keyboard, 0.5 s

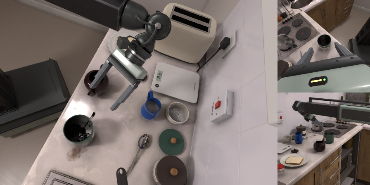R -23 510 239, -53 67 -52, -70 0 71, 88. Camera 703, 15 88 45, 99 -17 0

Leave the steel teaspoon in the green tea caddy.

esc
